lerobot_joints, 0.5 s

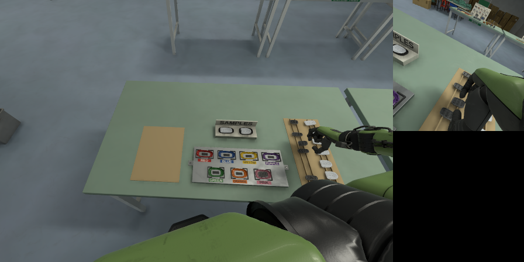R joints -55 85 73 16 104, 306 -597 67, -1 19 -98, 96 -28 -6, 16, tips 17 25 106, 17 68 108, 6 43 74, -10 40 65. Torso joints 765. Base. Camera 117 -21 724, 52 -16 -84, -29 -96 0
{"j1.pos": -55.1, "j2.pos": 84.8, "j3.pos": 72.8, "j4.pos": 16.4, "j5.pos": 104.4, "grip.pos": 16, "thumb_x.pos": 17.3, "thumb_y.pos": 25.2, "thumb_z.pos": 106.2, "index_x.pos": 17.1, "index_y.pos": 68.4, "index_z.pos": 107.6, "middle_x.pos": 6.5, "middle_y.pos": 43.3, "middle_z.pos": 74.2, "ring_x.pos": -9.9, "ring_y.pos": 39.8, "ring_z.pos": 65.5, "t1.pos": 765.5, "forward.pos": 0.0, "left.pos": 0.0, "turn_left.pos": 0.0}

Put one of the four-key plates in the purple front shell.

{"j1.pos": -55.1, "j2.pos": 84.7, "j3.pos": 72.7, "j4.pos": 16.5, "j5.pos": 104.4, "grip.pos": 16, "thumb_x.pos": 17.2, "thumb_y.pos": 24.8, "thumb_z.pos": 105.9, "index_x.pos": 17.0, "index_y.pos": 68.3, "index_z.pos": 107.7, "middle_x.pos": 6.5, "middle_y.pos": 43.4, "middle_z.pos": 74.3, "ring_x.pos": -9.9, "ring_y.pos": 39.8, "ring_z.pos": 65.6, "t1.pos": 720.6, "forward.pos": 0.0, "left.pos": 0.0, "turn_left.pos": 0.0}
